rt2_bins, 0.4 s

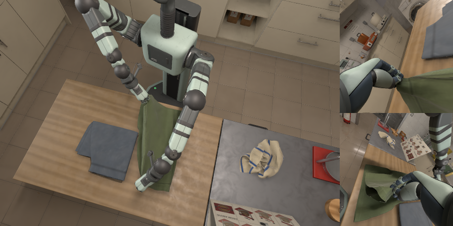R 343 36 193, -15 5 -99, 37 93 -1, 0, tips 12 46 100, 20 50 106, 3 37 101, -11 40 102. L 710 235 125, 9 -3 -100, -91 40 -10, 0, tips 12 -40 102, 19 -44 106, 4 -42 105, -10 -38 102. Base. Camera 708 350 1142, -34 -16 -93, -48 88 3

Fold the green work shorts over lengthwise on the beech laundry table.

0 117 166 169 135 143 157 255 128 128 128 128 128 128 128 128 128 128 127 128 123 152 154 123 121 119 255 128 127 127 128 128 128 128 128 128 128 128 128 128 128 128
